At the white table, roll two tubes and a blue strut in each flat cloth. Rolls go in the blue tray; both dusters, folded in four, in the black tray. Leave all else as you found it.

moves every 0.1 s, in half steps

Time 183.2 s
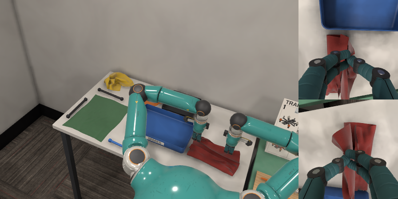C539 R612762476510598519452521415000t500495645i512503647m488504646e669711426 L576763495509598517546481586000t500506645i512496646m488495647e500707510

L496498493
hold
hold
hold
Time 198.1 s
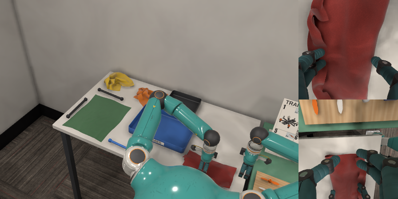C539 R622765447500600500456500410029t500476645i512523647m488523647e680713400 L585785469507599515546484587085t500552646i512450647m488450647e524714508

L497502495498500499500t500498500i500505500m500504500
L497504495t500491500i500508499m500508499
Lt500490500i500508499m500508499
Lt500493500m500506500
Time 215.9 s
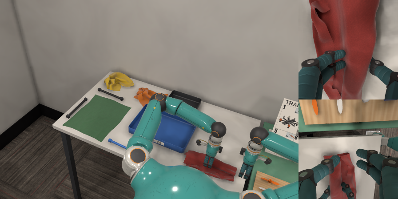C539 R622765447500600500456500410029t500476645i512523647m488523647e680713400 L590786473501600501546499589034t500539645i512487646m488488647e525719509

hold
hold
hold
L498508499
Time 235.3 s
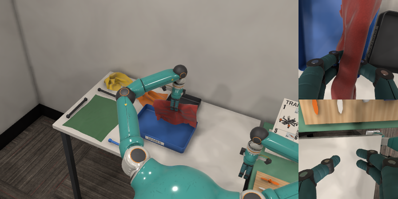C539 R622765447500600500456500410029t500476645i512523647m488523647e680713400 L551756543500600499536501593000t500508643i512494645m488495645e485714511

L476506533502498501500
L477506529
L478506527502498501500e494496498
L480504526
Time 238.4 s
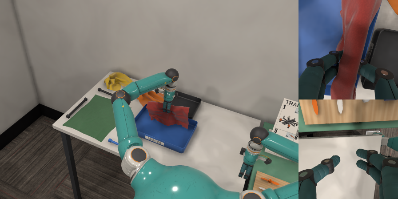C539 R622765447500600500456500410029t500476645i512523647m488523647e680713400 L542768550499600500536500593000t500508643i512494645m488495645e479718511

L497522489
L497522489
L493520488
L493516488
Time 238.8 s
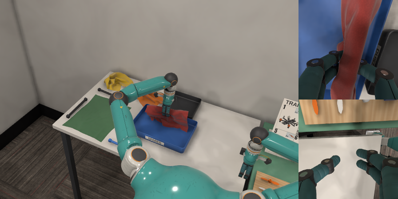C539 R622765447500600500456500410029t500476645i512523647m488523647e680713400 L541773547500600500536500593000t500508643i512494645m488495645e477719510

L494514486
L492514483
L490512483
L492510483
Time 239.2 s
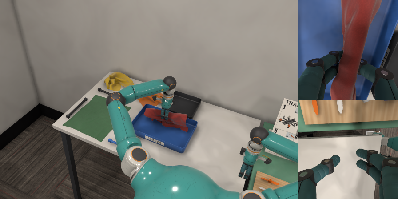C539 R622765447500600500456500410029t500476645i512523647m488523647e680713400 L540775544500600500536500593000t500508643i512494645m488495645e473720510

L492506483
L492506483
L492504485
L493504488
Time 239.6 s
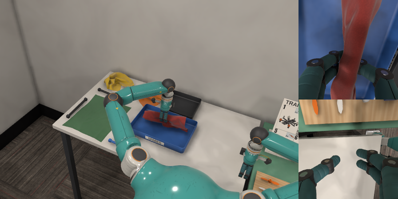C539 R622765447500600500456500410029t500476645i512523647m488523647e680713400 L538777541500600500536500593000t500508643i512494645m488495645e470720509

hold
hold
hold
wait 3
L500504500
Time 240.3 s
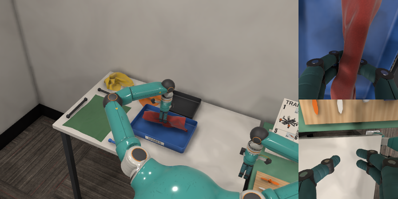C539 R622765447500600500456500410029t500476645i512523647m488523647e680713400 L538777540500600500536500593000t500508643i512494645m488495645e470720508

L502508501
L501510502
L501508502
L501508502
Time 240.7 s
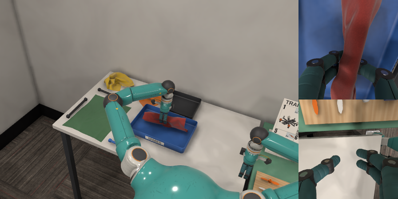C539 R622765447500600500456500410029t500476645i512523647m488523647e680713400 L538779540500600500536500593000t500508643i512494645m488495645e470721509

L501508502
L501508504
L501508504
L503508505
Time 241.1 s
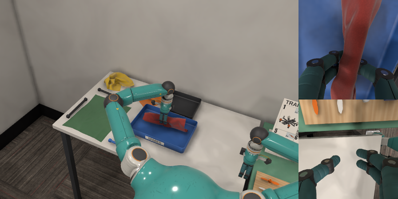C539 R622765447500600500456500410029t500476645i512523647m488523647e680713400 L538781541500600500536500593000t500508643i512494645m488495645e471722509

L503508505498500501500
L503508505
L503508505498500501500
L503508505
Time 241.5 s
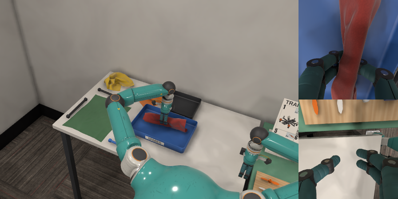C539 R622765447500600500456500410029t500476645i512523647m488523647e680713400 L539782542499600498536502593000t500508643i512494645m488495645e472723510

L500500500
hold
hold
hold
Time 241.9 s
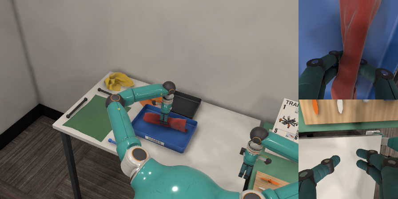C539 R622765447500600500456500410029t500476645i512523647m488523647e680713400 L539782542499600498536502593000t500508643i512494645m488495645e472723510

hold
hold
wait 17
L500502500498500501500
L501500502t500491496i500507497m500507497
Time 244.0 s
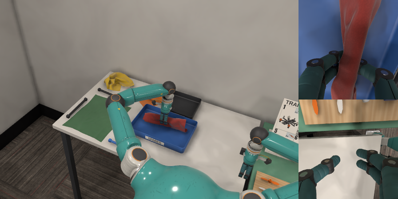C539 R622765447500600500456500410029t500476645i512523647m488523647e680713400 L539782542498600497536503593000t500508643i512494645m488495645e473723510

L503500505t500502500i500496500m500496500
L503500505t500506502i500492501m500492501
L503500505t500514502i500486501m500485501
L503500505t500509502i500492501m500490501
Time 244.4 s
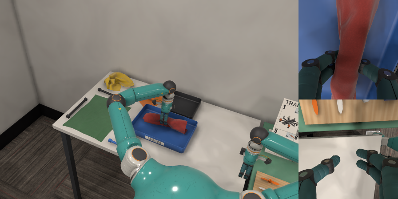C539 R622765447500600500456500410029t500476645i512523647m488523647e680713400 L539783543498600497536504593010t500514645i512487646m488487646e474723510

L503498505t500511501i500490500m500485500
L503498505t500504500i500496500m500495500
Lt500507500i500492500m500493500
Lm500497500
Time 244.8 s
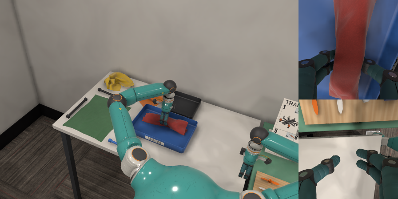C539 R622765447500600500456500410029t500476645i512523647m488523647e680713400 L540782544498600497536504593032t500525646i512477647m488475647e475723510

hold
hold
hold
Lt500503500i500497500m500497500
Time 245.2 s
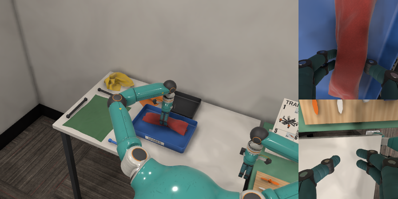C539 R622765447500600500456500410029t500476645i512523647m488523647e680713400 L540782544498600497536504593036t500527646i512474647m488474647e475723510

hold
hold
hold
Lt500503500i500496500m500497500
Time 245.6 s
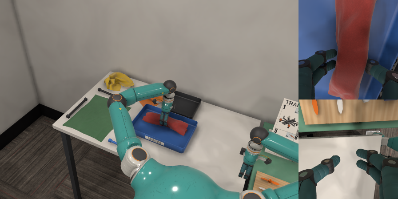C539 R622765447500600500456500410029t500476645i512523647m488523647e680713400 L540782544498600497536504593042t500530646i512471647m488471647e475723510

Lm500497500
hold
Li500499500
Lt500504500i500497500m500496500
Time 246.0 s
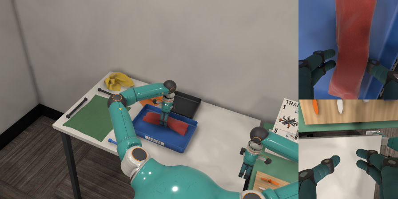C539 R622765447500600500456500410029t500476645i512523647m488523647e680713400 L540782544498600497536504593047t500533646i512468647m488468647e475723510

Li500497500
hold
Lt500501500
Lt500503500i500496500m500496500
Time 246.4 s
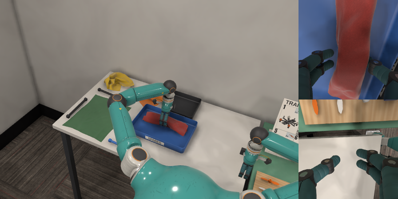C539 R622765447500600500456500410029t500476645i512523647m488523647e680713400 L540782544498600497536504593054t500536646i512466647m488465647e475723510

Lm500497500
hold
hold
Lt500502500i500497500m500497500
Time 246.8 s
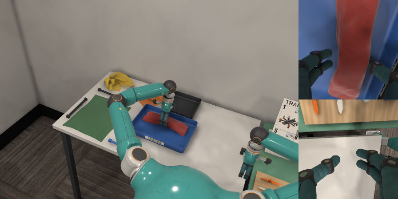C539 R622765447500600500456500410029t500476645i512523647m488523647e680713400 L540782544498600497536504593059t500539646i512462647m488463647e475723510

Lt500502500
Li500498500
hold
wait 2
L501500502
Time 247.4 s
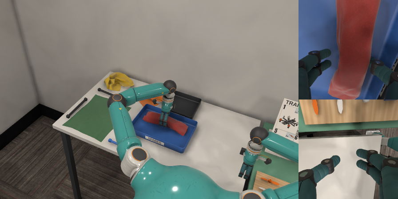C539 R622765447500600500456500410029t500476645i512523647m488523647e680713400 L540782544498600497536504593063t500541646i512460647m488460647e475723510

L503500505
L504500507
L504498509
L504496507
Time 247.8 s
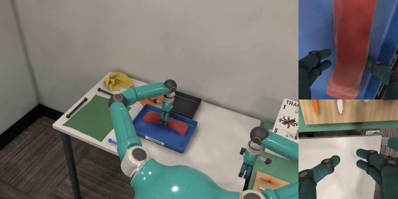C539 R622765447500600500456500410029t500476645i512523647m488523647e680713400 L541782546498600497536504593063t500541646i512460647m488460647e476723511

L504492507
L504490507
L504486509
L504484509
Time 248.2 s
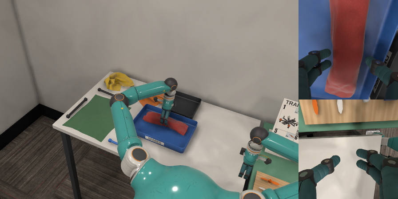C539 R622765447500600500456500410029t500476645i512523647m488523647e680713400 L541780547498600497536504593063t500541646i512460647m488460647e478723511

L504480507
L504476507
L502470507
L499466504
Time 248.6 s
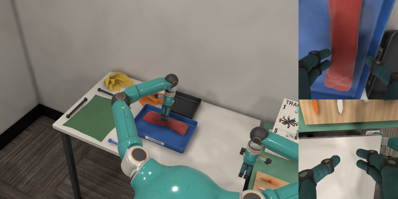C539 R622765447500600500456500410029t500476645i512523647m488523647e680713400 L542775549498600497536504593063t500541646i512460647m488460647e479721511

L496460501
L490454499
L486452498
L481452495
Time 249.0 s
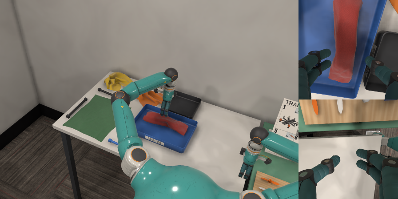C539 R622765447500600500456500410029t500476645i512523647m488523647e680713400 L540765549498600497536503593063t500541646i512460647m488460647e479718511

L477456492
L485472494
hold
hold
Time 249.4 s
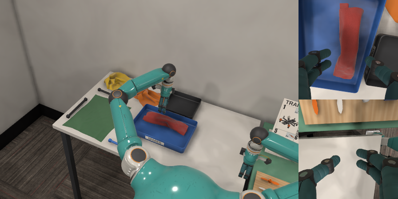C539 R622765447500600500456500410029t500476645i512523647m488523647e680713400 L537759548498600497536503593063t500541646i512460647m488460647e477716509

hold
hold
B500502500
B500504500
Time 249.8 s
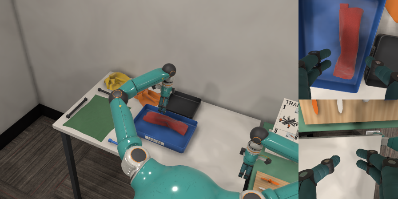C539 R622765447500600500456500410029t500476645i512523647m488523647e680713400 L537759548498600497536503593063t500541646i512460647m488460647e476716510

B500507500
B500509500
B499511500
B499513500
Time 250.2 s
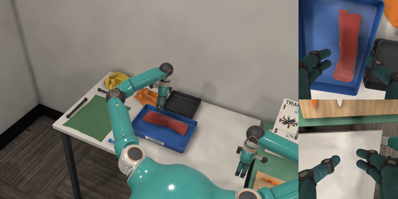C539 R618765448500600500456500410029t500476645i512523647m488523647e677713402 L533759550498600497536504593063t500541646i512460647m488460647e473716511

B500515500
B500517500
B499518500
B499520500
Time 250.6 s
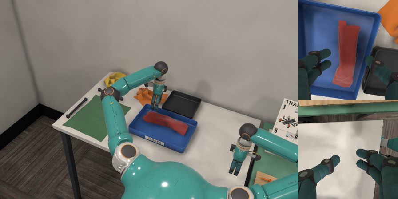C539 R611765452500600500456500410029t500476645i512523647m488523647e670713404 L526759553498600497536504593063t500541646i512460647m488460647e467716514

B499523500
B499525500
B499526500
B499528500
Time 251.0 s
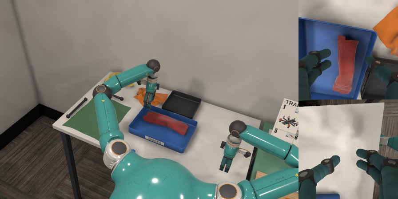C539 R601765456500600500456500410029t500476645i512523647m488523647e661713409 L516759557498600497536504593063t500541646i512460647m488460647e457716518

B499529500
B499531500
B499533500
B499534500
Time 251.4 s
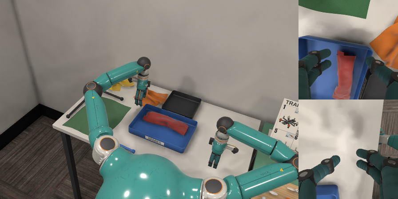C539 R589765461500600500456500410029t500476645i512523647m488523647e649713414 L504759563498600497536503593063t500541646i512460647m488460647e445716523

B499535500
B499536500
B499537500
B499538500
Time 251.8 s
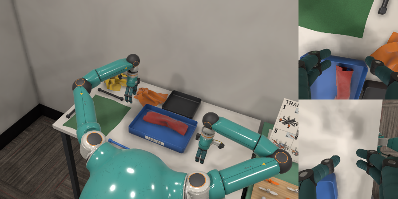C539 R575765468500600500456500410029t500476645i512523647m488523647e634713420 L490759569498600497536503593063t500541646i512460647m488460647e431716530

B499539500
B499539500
B499540500
B498540500
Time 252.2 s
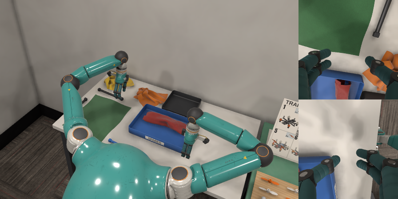C539 R559765475500600500456500410029t500476645i512523647m488523647e619713427 L474759576498600497536504593063t500541646i512460647m488460647e415716537

B498540500
B499541500
B499541500
B499541500
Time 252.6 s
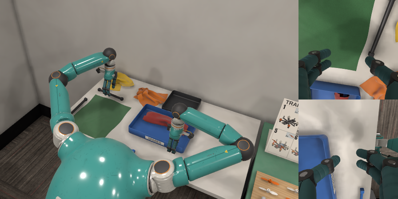C539 R543765482500600500456500410029t500476645i512523647m488523647e603713434 L458759583498600497536504593063t500541646i512460647m488460647e399716544

B499541500
B498541500
B498540500
B499540500
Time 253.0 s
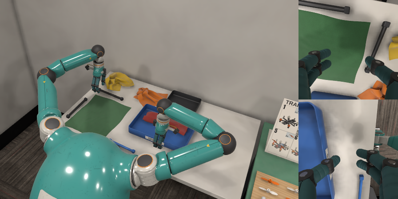C539 R527765489500600500456500410029t500476645i512523647m488523647e587713441 L442759590498600497536503593063t500541646i512460647m488460647e383716551

L500500500 B499539500
B499539500
B499538500
B499537500
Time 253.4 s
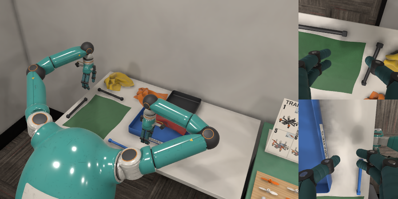C539 R512765496500600500456500410029t500476645i512523647m488523647e571713448 L427759597498600497536503593063t500541646i512460647m488460647e368716558

B499535500
B499534500
B498533500
B498532500
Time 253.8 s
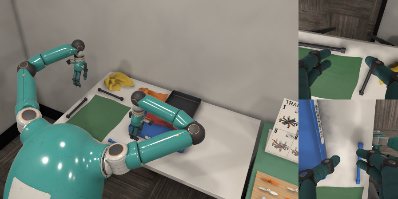C539 R498765501500600500456500410029t500476645i512523647m488523647e558713454 L413759603498600497536504593063t500541646i512460647m488460647e354716564

B499531500
B500530500
B499528500
B499525500
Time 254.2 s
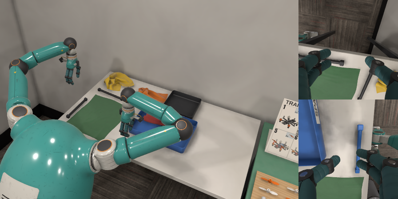C539 R487765507500600500456500410029t500476645i512523647m488523647e546713459 L402760608498600497536504593063t500541646i512460647m488460647e342716569

B499524500
B499522500
B499520500
B500518500
